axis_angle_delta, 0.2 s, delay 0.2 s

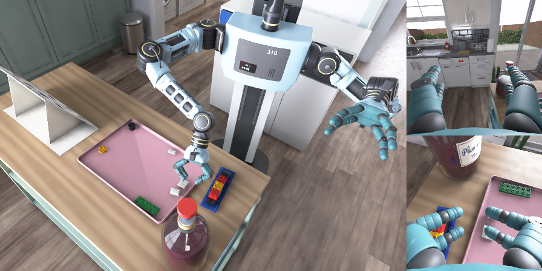R 584 -104 865, 64 3 -76, 5 -100 0, 31, tips 19 -24 109, 19 24 109, -19 24 109, -19 -24 109. L 528 292 1214, 95 -30 -7, -31 -95 -6, 112, tips 19 66 131, 19 -66 131, -19 -66 131, -19 66 131. Base. Camera 1054 50 1660, -65 -17 -74, -32 94 6

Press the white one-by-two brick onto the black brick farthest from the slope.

right position: 3.0 -5.0 -2.7; rotation: 0.00 0.06 1.00 5.5; gripper: 3.1; index: 0.0 0.0 0.0; middle: 0.0 0.0 0.0; ring: 0.0 0.0 0.0
left position: 0.0 0.0 0.0; rotation: 0.48 0.62 0.62 0.1
base: 0.0 0.0 0.0
